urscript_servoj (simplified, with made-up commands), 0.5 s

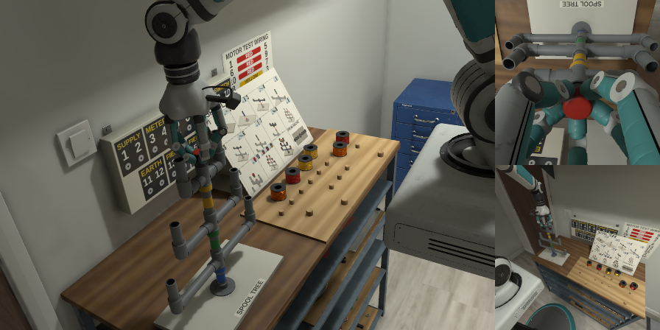R joints -24 17 103 -2 61 -15, 529 198 371, -1 -3 -100, 78 63 -3, 20, tips 0 -18 146, 17 -6 146, 11 14 147, -10 15 146, -17 -5 147. Torso joints 861. Base. Camera 12 757 767, 51 -70 -50, -84 -54 -10
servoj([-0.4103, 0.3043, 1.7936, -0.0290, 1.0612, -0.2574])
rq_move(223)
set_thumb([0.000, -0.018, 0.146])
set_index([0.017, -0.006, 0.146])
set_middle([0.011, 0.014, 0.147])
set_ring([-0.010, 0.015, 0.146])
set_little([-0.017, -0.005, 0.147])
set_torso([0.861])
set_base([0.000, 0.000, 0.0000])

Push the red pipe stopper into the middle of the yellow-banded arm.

servoj([-0.4100, 0.3212, 1.8074, -0.0293, 1.0304, -0.2567])
rq_move(247)
set_thumb([0.000, 0.001, 0.135])
set_index([-0.007, 0.002, 0.130])
set_middle([-0.006, -0.008, 0.129])
set_ring([0.004, -0.006, 0.130])
set_little([0.010, 0.002, 0.129])
set_base([0.000, 0.000, -0.0002])
